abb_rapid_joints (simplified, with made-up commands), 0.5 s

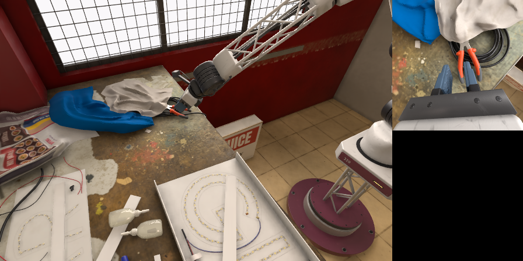R joints 26 28 4 99 138 -16 54, 901 -461 71, 46 -43 -78, -68 -73 0, 27. Camera 1179 237 622, -33 -65 -68, -89 45 0
MoveAbsJ [25.6,27.8,3.5,99.1,138.1,-16.3,54.4], v10, fine, tool0;
g_MoveTo 27.0;

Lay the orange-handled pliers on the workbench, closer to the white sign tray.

MoveAbsJ [25.3,27.6,7.0,98.7,128.4,-14.5,65.2], v80, fine, tool0;
